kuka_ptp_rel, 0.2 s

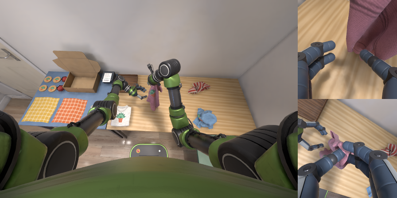R joints -20 13 123 28 -113 85, 538 -39 411, 55 -3 -84, 43 -85 31, 0, tips 0 -11 144, 12 1 146, -12 1 145. L joints 1 31 36 53 -109 -10, 575 35 167, 15 -80 -57, -97 -22 6, 41, tips 0 30 145, 12 -28 146, -12 -28 146. Torso joints 818. Base. Head 0 63. Camera 98 1 1003, 45 0 -89, 0 -100 0

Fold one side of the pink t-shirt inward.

R: PTP_REL {A1 -0.95, A2 0.20, A3 0.16, A4 -0.38, A5 -0.01, A6 0.81}
L: PTP_REL {A1 -0.58, A2 -0.22, A3 -0.32, A4 -0.29, A5 1.15, A6 -0.39}
L: GRIP(41.7)
